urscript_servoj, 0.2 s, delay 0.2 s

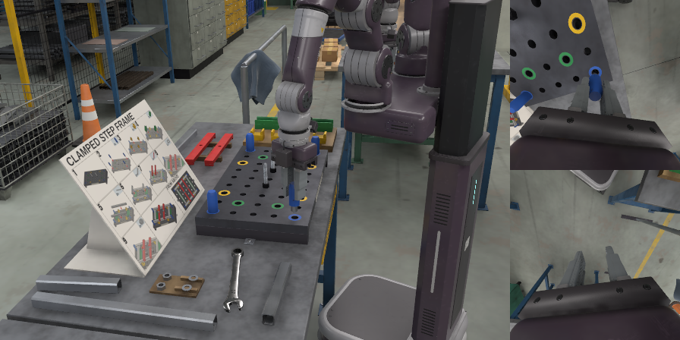R joints 48 -1 22 128 0 31 0, 232 -380 181, 0 0 -100, 75 66 0, 40. L joints 86 24 20 113 0 22 -5, 85 527 96, 0 0 -100, -99 15 0, 24. Torso joints 722. Base. Camera -473 1485 643, 52 -75 -40, -83 -56 -3
servoj([0.8441, -0.0113, 0.3822, 2.2286, 0.0050, 0.5399, -0.0039]) # right
rq_move(147) # right
servoj([1.4988, 0.4248, 0.3548, 1.9682, 0.0071, 0.3925, -0.0891]) # left
rq_move(189) # left
set_torso([0.722])
set_base([0.000, 0.000, 0.0000])

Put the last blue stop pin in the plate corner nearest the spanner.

servoj([1.4979, 0.4264, 0.3574, 1.9689, 0.0091, 0.3882, -0.0899]) # left
rq_move(216) # left
